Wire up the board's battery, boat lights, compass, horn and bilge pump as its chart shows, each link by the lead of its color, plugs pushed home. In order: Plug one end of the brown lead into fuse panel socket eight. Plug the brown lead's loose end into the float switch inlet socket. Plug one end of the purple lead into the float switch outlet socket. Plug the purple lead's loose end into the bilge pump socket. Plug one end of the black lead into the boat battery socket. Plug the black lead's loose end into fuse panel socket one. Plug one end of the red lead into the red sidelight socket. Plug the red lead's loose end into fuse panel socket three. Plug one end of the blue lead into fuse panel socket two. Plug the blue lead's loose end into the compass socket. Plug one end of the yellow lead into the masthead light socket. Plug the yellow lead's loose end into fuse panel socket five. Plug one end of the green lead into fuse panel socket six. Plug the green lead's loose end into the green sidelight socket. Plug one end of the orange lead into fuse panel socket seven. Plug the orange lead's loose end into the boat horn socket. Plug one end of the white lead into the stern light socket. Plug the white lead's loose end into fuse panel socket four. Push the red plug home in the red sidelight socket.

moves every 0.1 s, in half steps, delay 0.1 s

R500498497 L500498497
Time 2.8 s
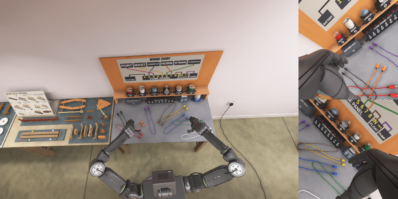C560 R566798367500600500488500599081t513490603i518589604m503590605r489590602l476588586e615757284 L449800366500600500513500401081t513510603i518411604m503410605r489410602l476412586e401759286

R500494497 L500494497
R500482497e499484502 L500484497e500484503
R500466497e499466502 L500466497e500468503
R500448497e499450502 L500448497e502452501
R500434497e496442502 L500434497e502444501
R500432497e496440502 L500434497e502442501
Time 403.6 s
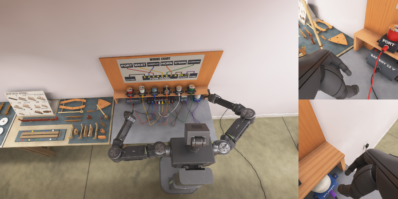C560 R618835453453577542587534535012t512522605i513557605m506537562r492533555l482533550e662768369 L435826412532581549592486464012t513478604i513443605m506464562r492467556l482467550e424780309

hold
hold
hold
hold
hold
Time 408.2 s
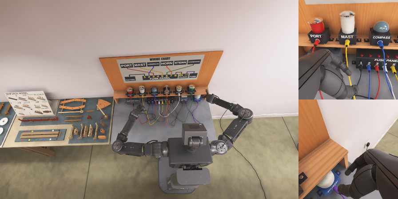C560 R615835453452577542587534535012t512522605i513557605m506537562r492533555l482533550e659768369 L467834427556581519548488413012t513478604i513443605m506464562r492467556l482467550e425801326

L385482576478418479500
L389486571479418478500e527518576
L394492567482416477500e523496575
L399496563486416475500e517476573
L405500562488416475500e517468573
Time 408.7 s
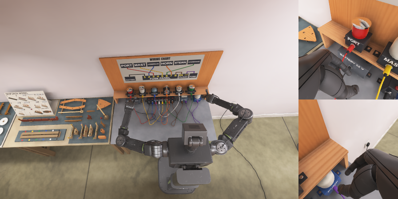C560 R615835453452577542587534535012t512522605i513557605m506537562r492533555l482533550e659768369 L445831442553577537582467453013t513478604i513443605m506464562r492467556l482467550e430806339

L412504555493422475500e519472567
L424510549495432479500e522478562
L443518536497448483500e520486548
L461524524498462489500e516492536
L479522512
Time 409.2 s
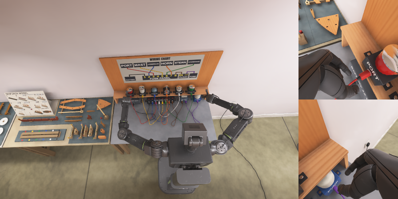C560 R615835453452577542587534535012t512522605i513557605m506537562r492533555l482533550e659768369 L429833453543572555587451495013t513478604i513443605m506464562r492467556l482467550e433801351

L489512505
hold
hold
hold
L503502500
L506506502
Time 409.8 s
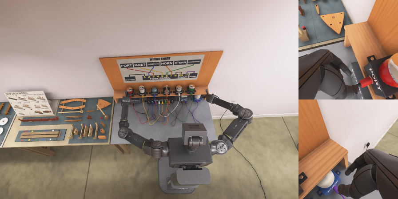C560 R615835453452577542587534535012t512522605i513557605m506537562r492533555l482533550e659768369 L427836455540571558587450501013t513478604i513443605m506464562r492467556l482467550e434801353

L511514505
L513518509
L515522510
L515522510
L514518508
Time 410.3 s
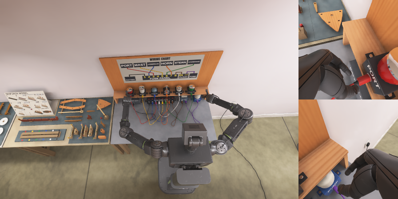C560 R615835453452577542587534535012t512522605i513557605m506537562r492533555l482533550e659768369 L429839456540571558587450501013t513478604i513443605m506464562r492467556l482467550e436802355

L511512505
L506506502
hold
hold
hold
Lt500498500i500502500
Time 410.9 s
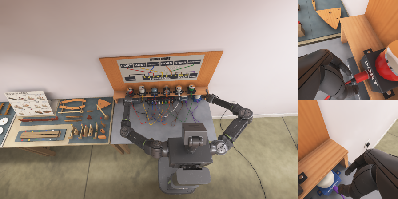C560 R615835453452577542587534535012t512522605i513557605m506537562r492533555l482533550e659768369 L431841458540571558587450501012t513478604i513443605m506464562r492467556l482467550e437804356

Lt500495500i500504500
Li500504500
Lt500496500i500504500
Lt499496500i500504500
Lt499496500i500505500
Lt500496500i501505500
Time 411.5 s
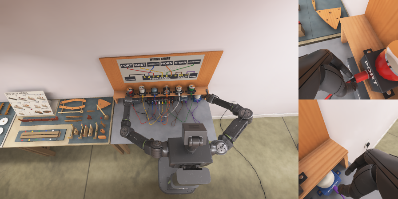C560 R615835453452577542587534535012t512522605i513557605m506537562r492533555l482533550e659768369 L431841458540571558587450501003t513472604i513449605m506464562r492467556l482467550e437804356

Lt500496500i500505500
Lt500496500i500505500
Lt500496500i500500499
Lt501497499i501504499
Lt501490496i502511496m500500498r500499498l500500499
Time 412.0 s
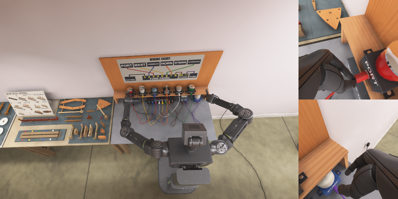C560 R615835453452577542587534535012t512522605i513557605m506537562r492533555l482533550e659768369 L431841458540571558587450501000t512468605i513452606m506464562r492467556l482467550e437803356

Lt502485494i503517494m500500497r500500497l500500498
Lt502485494i503517493l501500498
Lm500500497r500500498l501500498
Lt501489496i501512495m500500497r500500498l501500498
Lt500493498i501508497r500500498l500500498
Lm500500497r500500498l500500498
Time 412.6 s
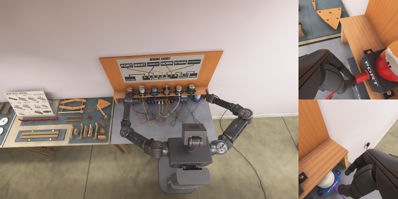C560 R615835453452577542587534535012t512522605i513557605m506537562r492533555l482533550e659768369 L430841458540571558587450501000t513467604i514455605m506463558r492466552l483467547e437803356

Lr500499498
Lm500499498l500499499
Ll500499499
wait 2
L503500500
L503498502
L505498503
L505496506t501491497i502509497r499499499l500499499
L506496509t501490496i502511496m500500499
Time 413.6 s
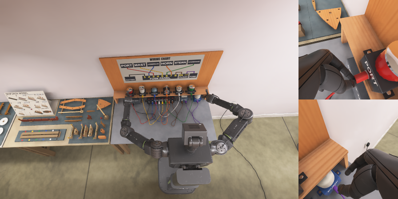C560 R615835453452577542587534535012t512522605i513557605m506537562r492533555l482533550e659768369 L430841458540571558587450501000t512467604i514454606m506462555r492466549l482466545e437804356

L506496512t502488496i502513495r500499498l500499499
L506498512t502488495i502515494l500500499
L506498512t502493498i501509497
L504500512i502509497m500500501r500500501l500501501
Lm500501502r500500502
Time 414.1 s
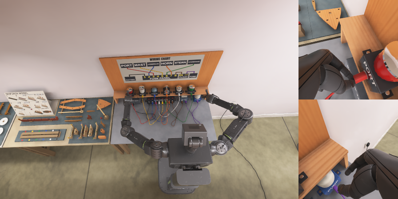C560 R615835453452577542587534535012t512522605i513557605m506537562r492533555l482533550e658768369 L431841458540571557587450501000t511466604i513453606m506462554r492465547l482465543e438803358

Ll501501502
Lm500500502r500501502
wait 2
L506500512
Lt503491497i502511496
L507502515t503490497i502513496m500500499r500499499
Lt503489496i502514495l500499499
L507498515t503493498i502510497
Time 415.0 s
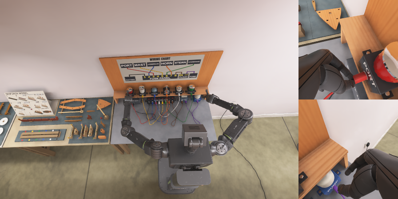C560 R615835453452577542587534535012t512522605i513557605m506537562r492533555l482533550e658768370 L430841458540572557587450502000t510466604i513453606m506463557r492465550l482466545e439803359

L504496515
hold
L504498515503500500500m500500501r500501501l500501501
hold
L507502515
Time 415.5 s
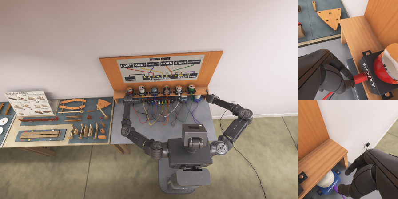C560 R615835453452577543587534535012t512522605i513557605m506537562r492533555l482533550e658768370 L430840459540572557587450502000t510467604i513453606m506463556r492465550l482466545e439803359

hold
hold
L504500505t503494498i502508497m500500501r500500501l500500501
L501500498t503501500i501501499m500501503r500500502
L500500497t502509500i499493499m500500504r500501503l500500501
L498498496t502511500i499491499m500500505l500500501
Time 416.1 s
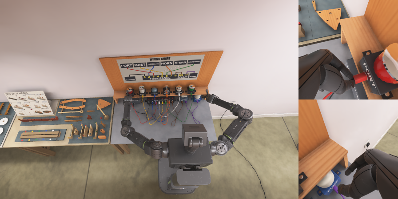C560 R616835453452577542587534535012t512522605i513557605m506537562r492533555l482533550e658768369 L430841458540571558587450502000t511468604i514453606m506463559r492466552l482467546e438803358

L494488491t501511500i499489500m500500503r500501502l500500501
L488476479t500505500i499492500r500500502l501501503
L481462457i500497500
L479454439502504501500i500501500
L485458414501512506500l500500501
